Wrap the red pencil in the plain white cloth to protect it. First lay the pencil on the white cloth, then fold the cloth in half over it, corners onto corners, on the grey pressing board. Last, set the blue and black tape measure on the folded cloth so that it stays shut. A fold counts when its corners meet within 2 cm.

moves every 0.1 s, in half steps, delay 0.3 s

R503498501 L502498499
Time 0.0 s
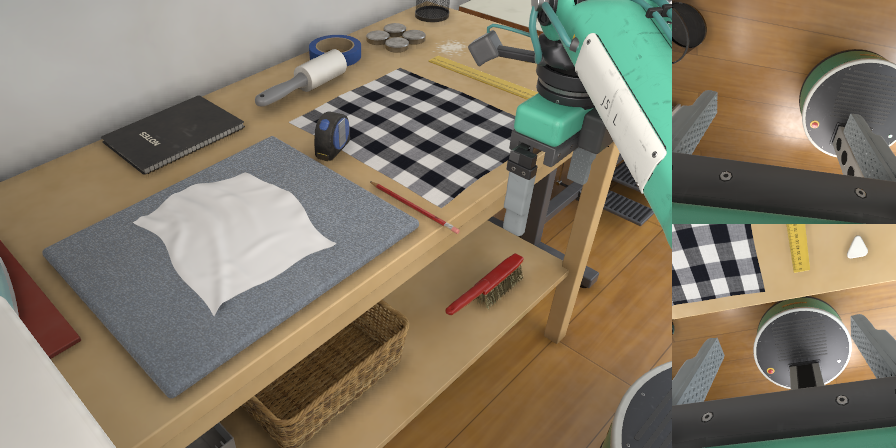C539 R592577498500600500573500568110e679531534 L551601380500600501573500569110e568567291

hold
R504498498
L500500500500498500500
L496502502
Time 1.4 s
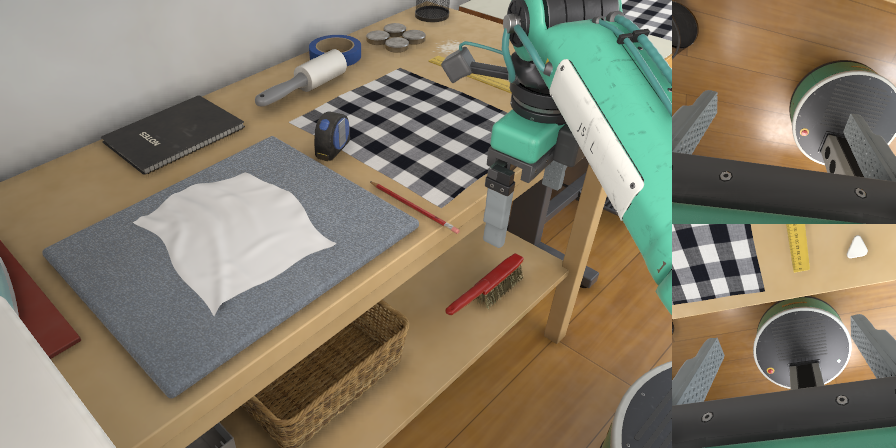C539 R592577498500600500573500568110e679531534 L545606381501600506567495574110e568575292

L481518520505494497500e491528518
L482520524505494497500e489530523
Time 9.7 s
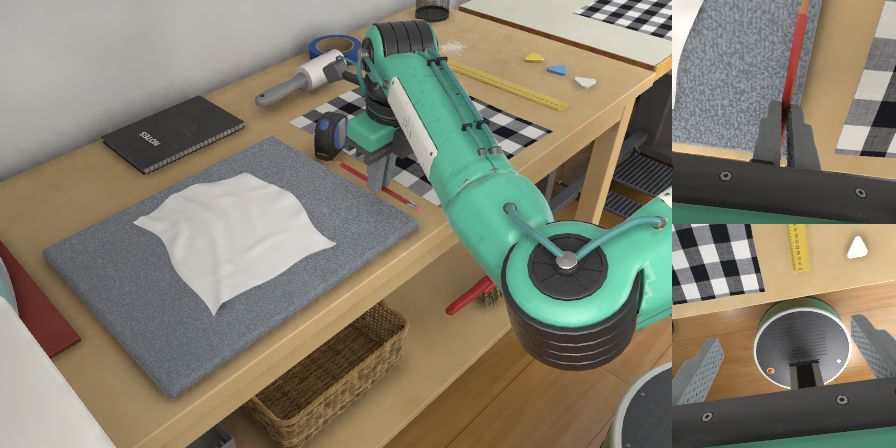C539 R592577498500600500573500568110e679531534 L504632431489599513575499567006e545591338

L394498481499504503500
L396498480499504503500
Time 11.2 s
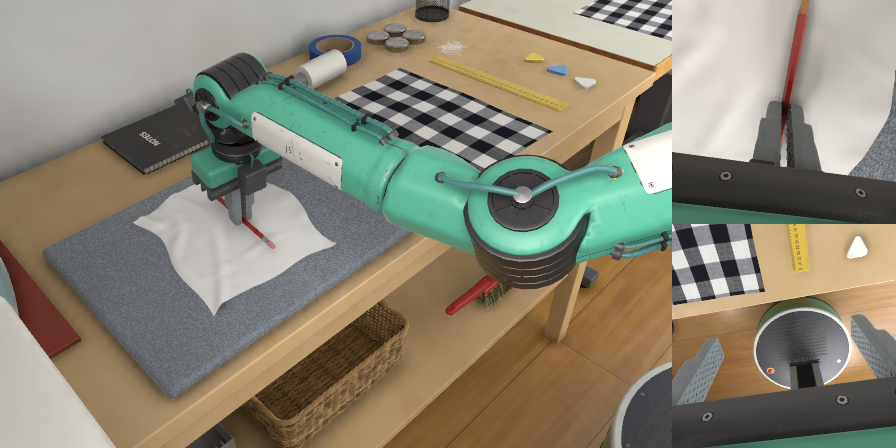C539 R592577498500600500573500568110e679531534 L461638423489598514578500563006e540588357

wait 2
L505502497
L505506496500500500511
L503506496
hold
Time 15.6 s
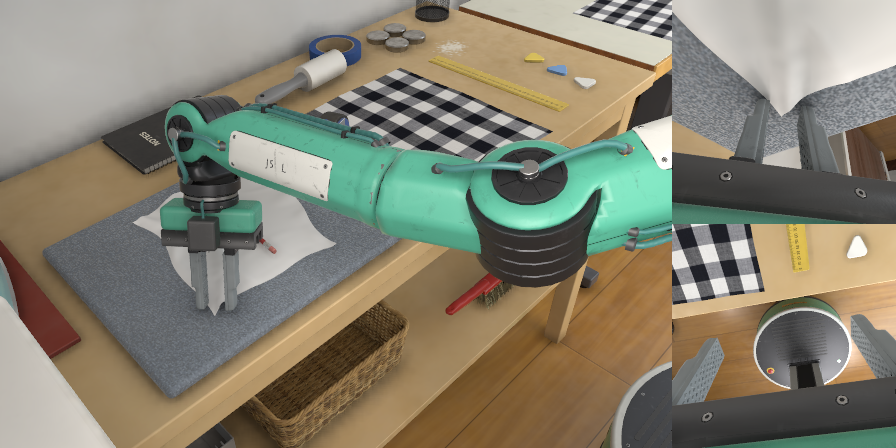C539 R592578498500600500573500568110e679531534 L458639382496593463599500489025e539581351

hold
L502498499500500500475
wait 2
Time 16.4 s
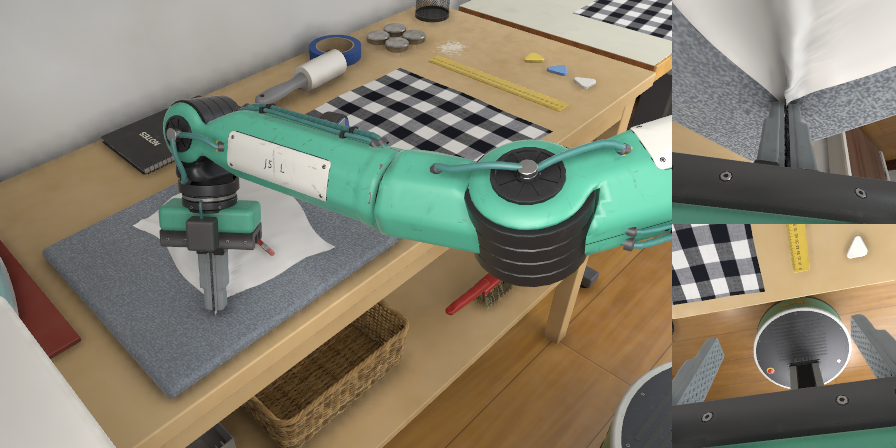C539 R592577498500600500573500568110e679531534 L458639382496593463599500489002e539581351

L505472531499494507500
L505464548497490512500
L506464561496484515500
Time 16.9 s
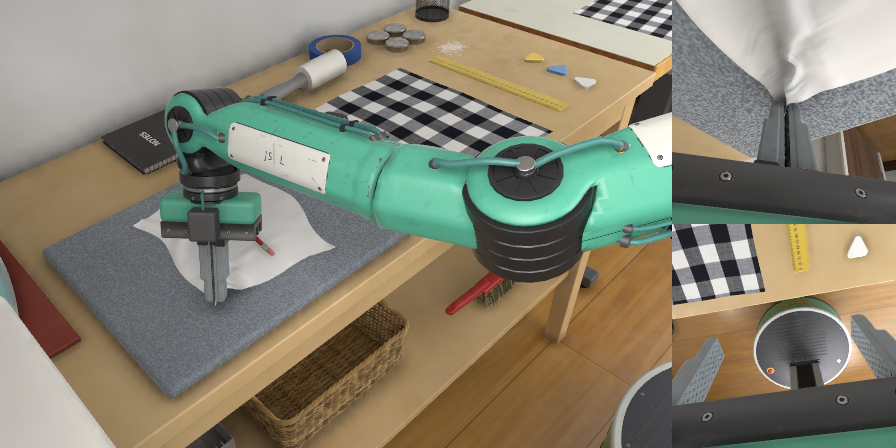C539 R592577498500600500573500568110e679531534 L458636386494592462600503492002e538580354

L521478568495480518500
L529482566496480520500
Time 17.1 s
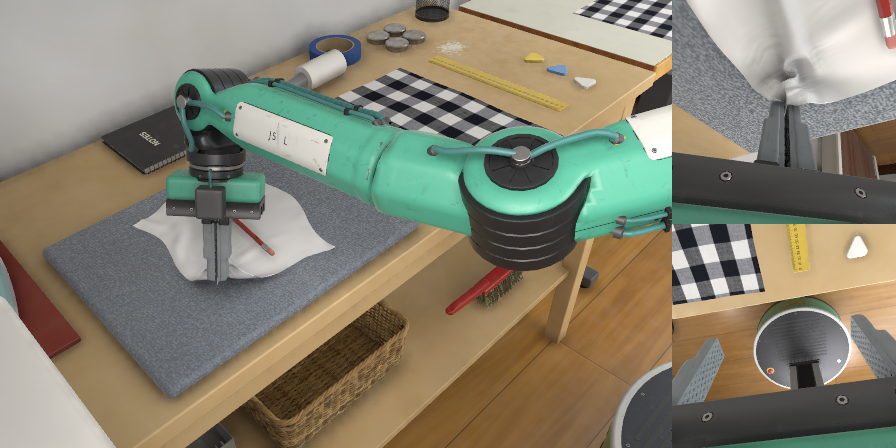C539 R592577498500600500573500568110e679531534 L458632393491591460600509499002e538580359

L538488562495478522500
L544494557493476523500
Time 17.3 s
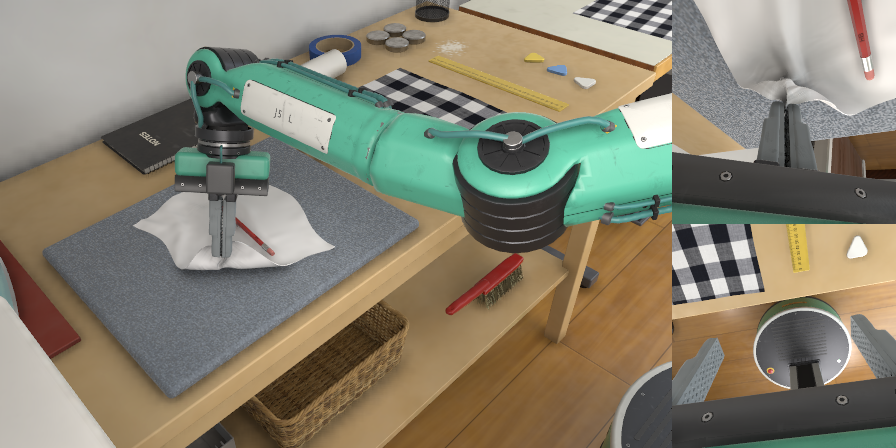C539 R592578498500600500573500568110e679531534 L459630400489590458599515506002e538580364

L551500549493474523500
L558506539493474523500
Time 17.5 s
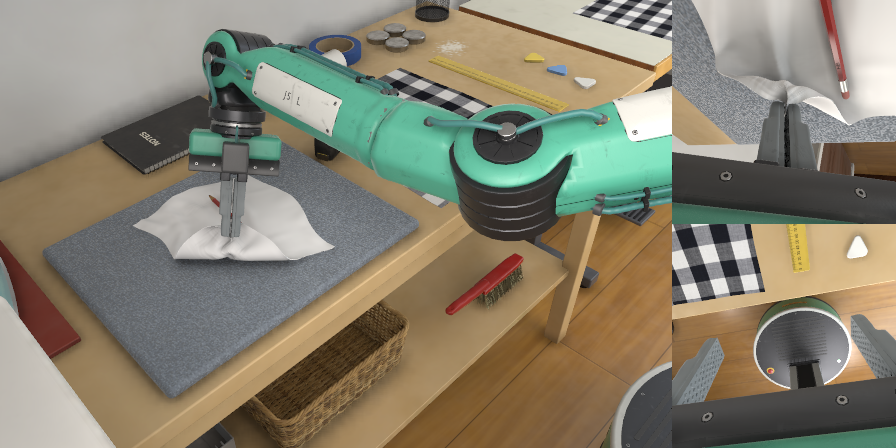C539 R592577498500600500573500568110e679531534 L462629407485588455597523513002e538581367

L566510524495474522500e507522501
L570514509497474521500e507524490
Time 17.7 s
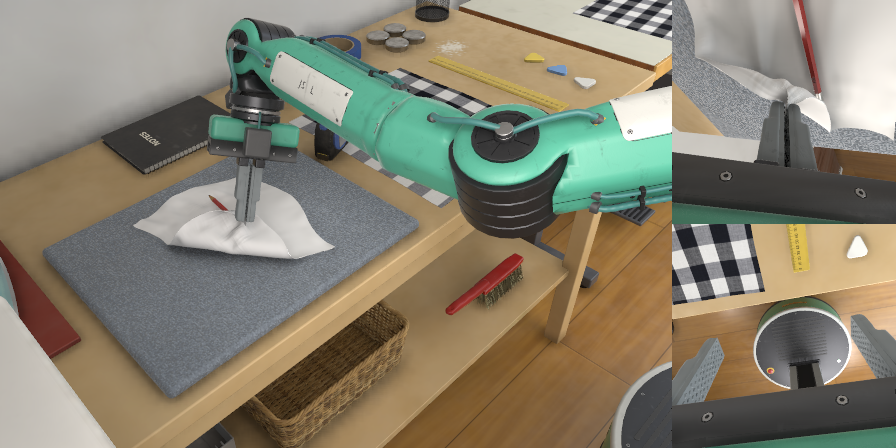C539 R592577498500600500573500568110e679531534 L467629413482585451593532521002e539583369

L569520492499472516500e502512481
L565524478501470511500e496490473
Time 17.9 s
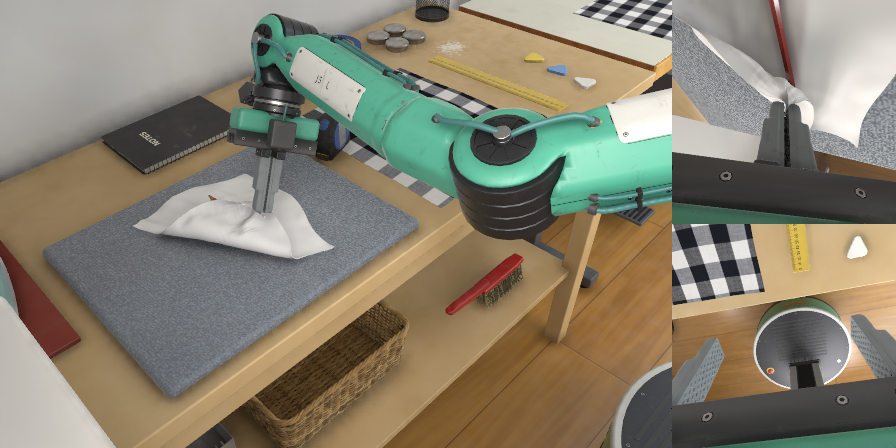C539 R592577498500600500573500568110e679531534 L473630417479583448587540528002e539585369

L550520474503472505500e494482474
L535512479503480501500e497488484
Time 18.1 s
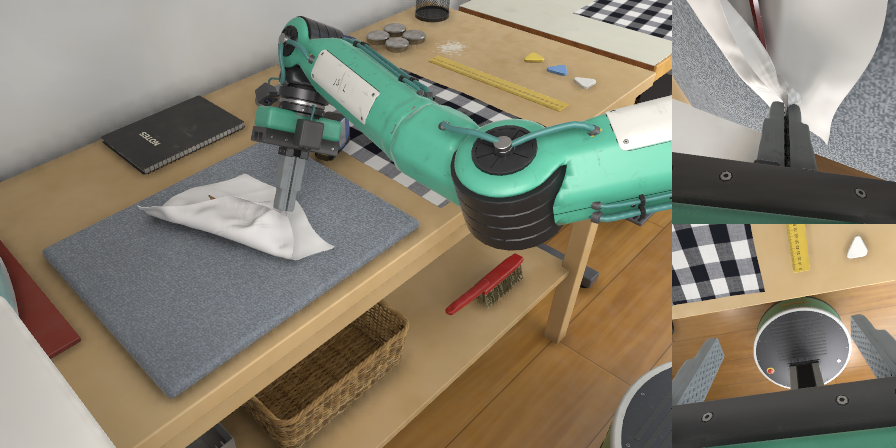C539 R592577498500600500573500568110e679531534 L481632418478580445581547536002e540587366

L519504489502488499500e498496496
L507500497
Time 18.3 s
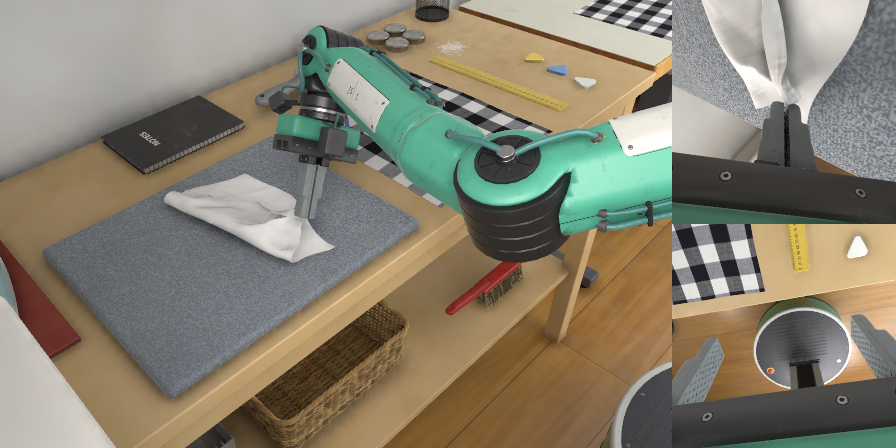C539 R592577498500600500573500568110e679531534 L487634415481580443575550544002e539585362

hold
hold
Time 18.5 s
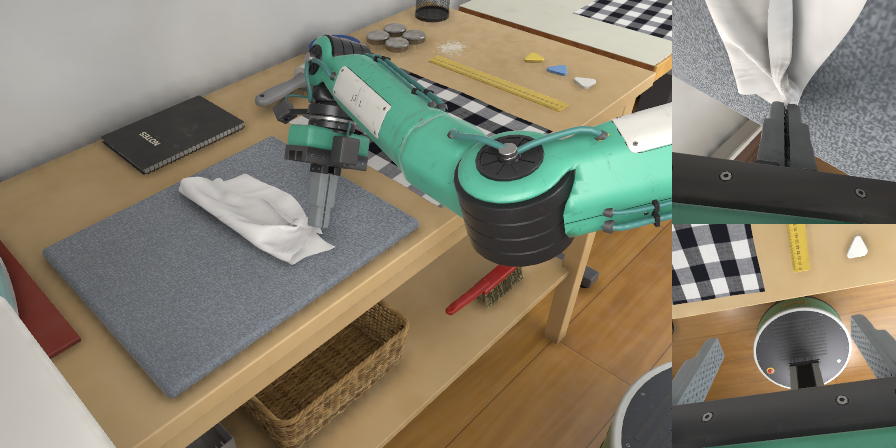C539 R592577498500600500573500568110e679531534 L490636414485580442572549549002e539584361

hold
L507498497
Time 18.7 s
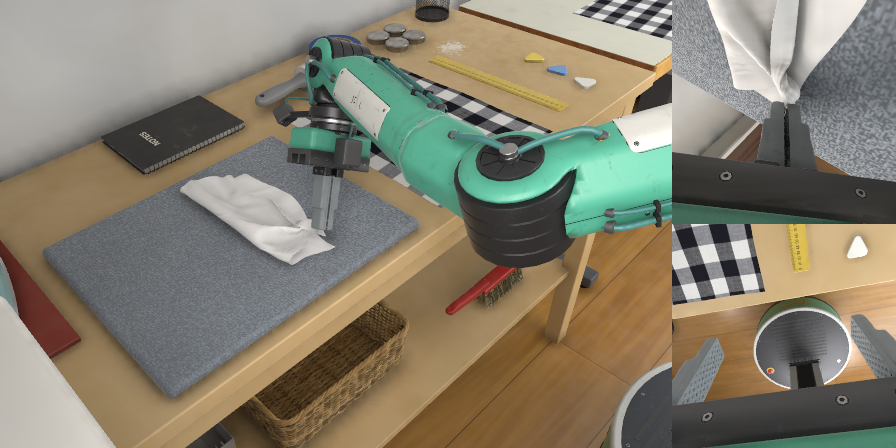C539 R592577498500600500573500568110e679531534 L490636413485580442571549551002e539584361

L510502493e498492496
L514506491e497490495
L515506491e498492492
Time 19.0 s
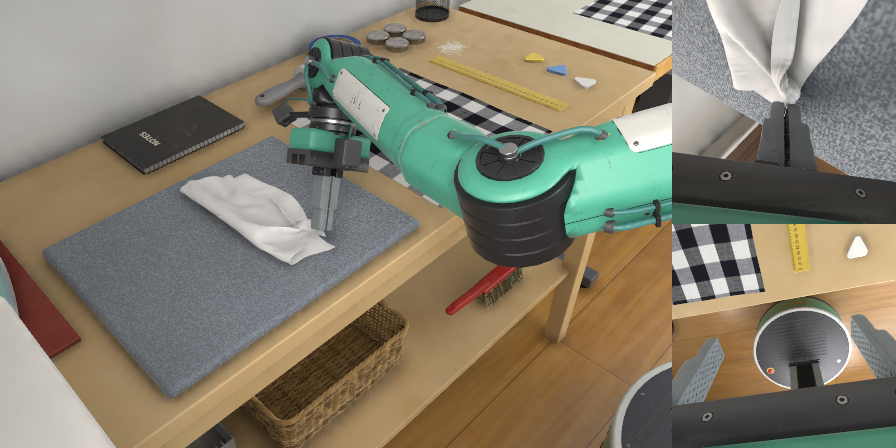C539 R592577498500600500573500568110e679531534 L490636413485580442571549550002e539585360

L515504491e497492495
L510502493e497492499
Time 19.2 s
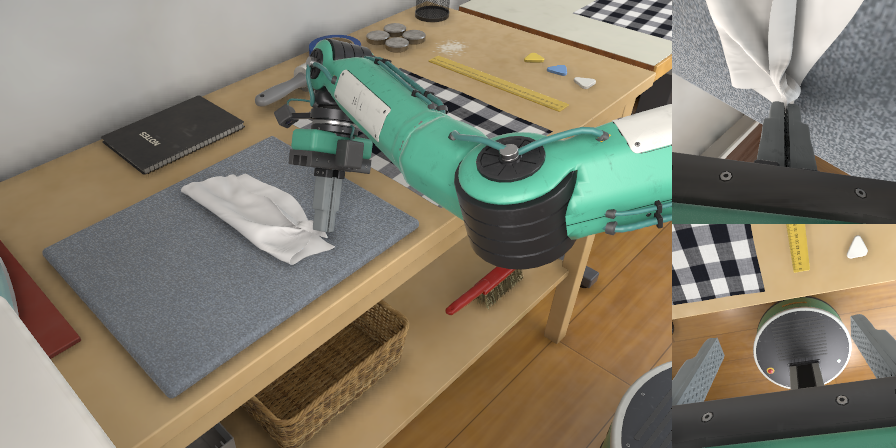C539 R592577498500600500573500568110e679531534 L491637413485580442571549550002e539583359

hold
L504498498500500500513
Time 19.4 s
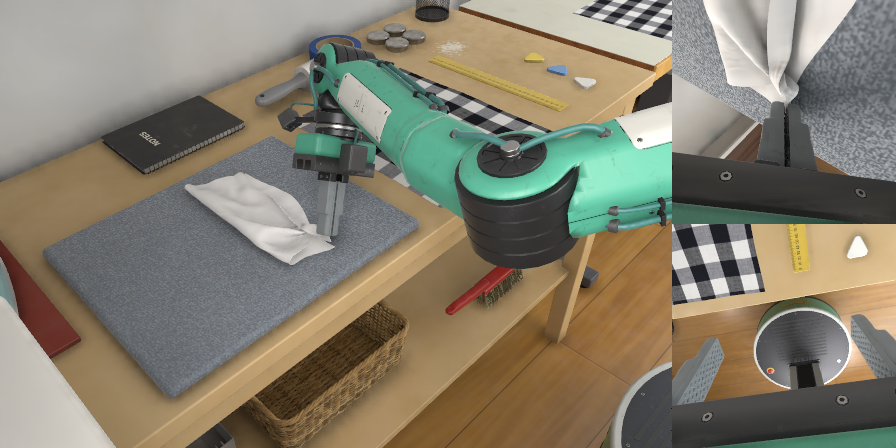C539 R592577498500600500573500568110e679531534 L492638412485580442571549550002e539582358

hold
L503492501e497490508
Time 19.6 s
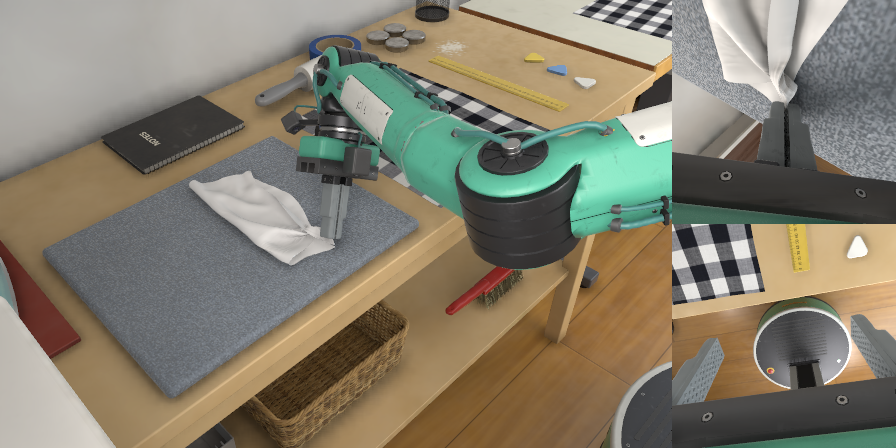C539 R592577498500600500573500568110e679531534 L493638411485580442571549550002e538582357

L506488508e495482513
L506476513504500498500e493470512
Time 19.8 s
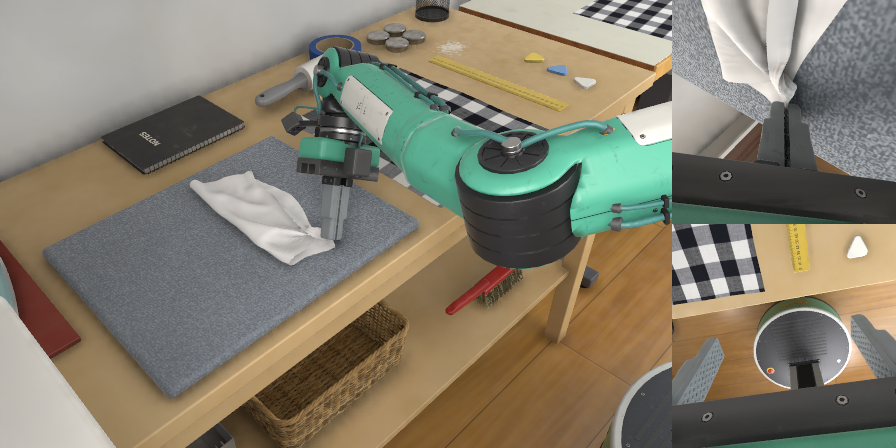C539 R592577498500600500573500568110e679531534 L493638411485580442571549550012e538581357

L505474511515502495500e493464490
L501476506530502493500
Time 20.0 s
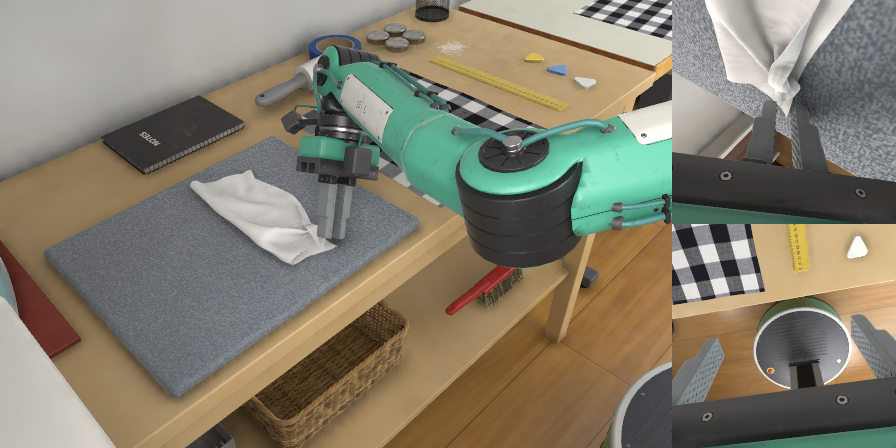C539 R592577498500600500573500568110e679531534 L493637411485580442571549550015e538579358

L498482501535502490500
L496488497537502489500
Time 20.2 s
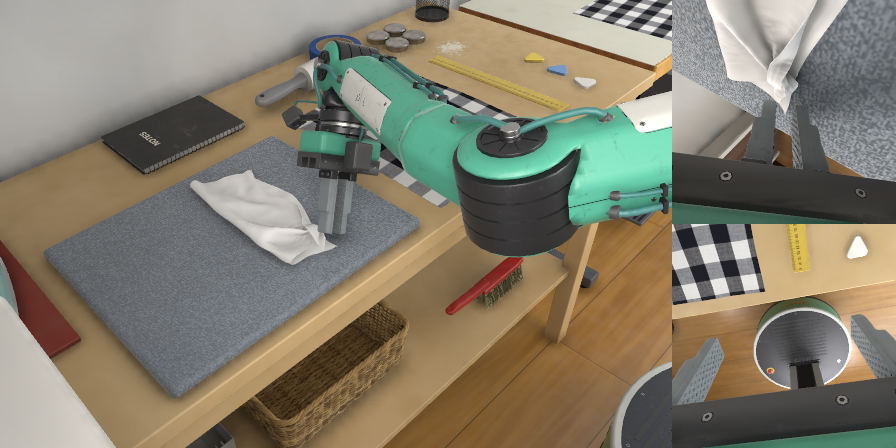C539 R592578498500600500573500568110e679531534 L493635413486582444572547551015e537575357

L496492495537502489500
L496492495537502489500
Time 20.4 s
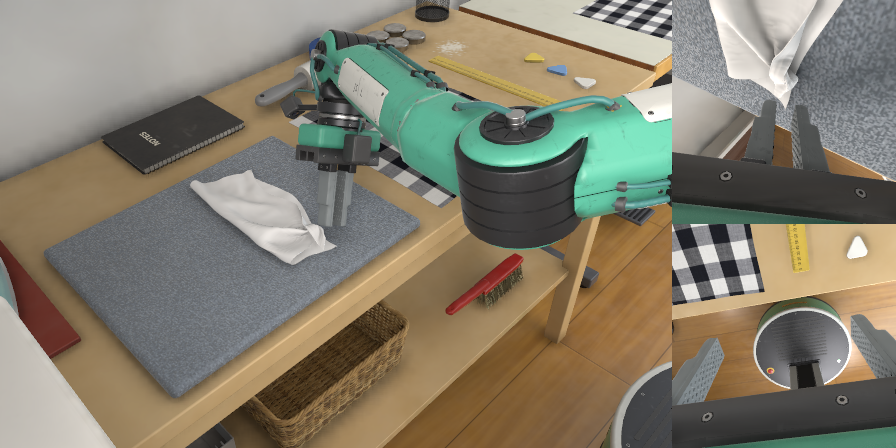C539 R592577498500600500573500568110e679531534 L493633414488588455574539556015e537574351

L496492495537502489500
L496494497537502489500
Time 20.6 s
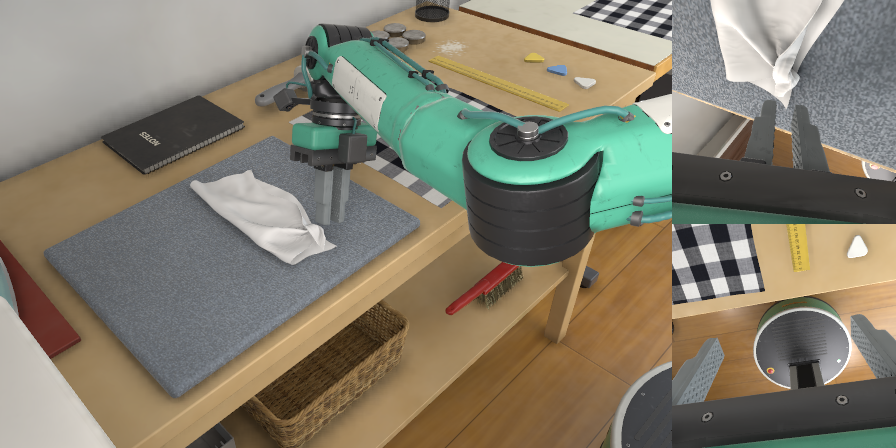C539 R592577498500600500573500568110e679531534 L492632413491594467575528559015e538573345

L496494497530502493500
L499494498520502495500
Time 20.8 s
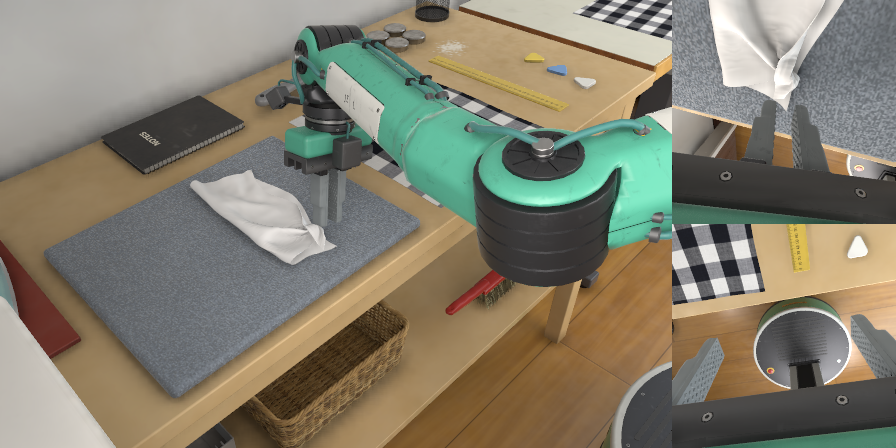C539 R592577498500600500573500568110e679531534 L491631413495598480577517562015e539573339

L502496499512500497500
hold
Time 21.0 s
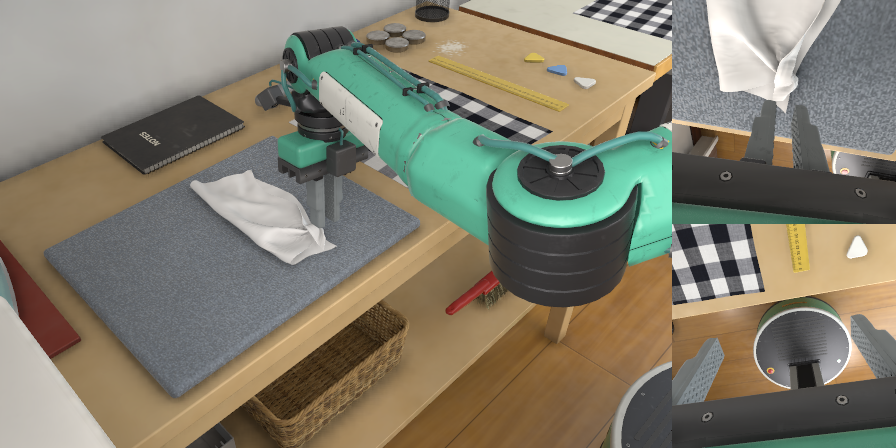C539 R592577498500600500573500568110e679531534 L491631412498600493578506563015e541573335

L502498499500500500500
hold
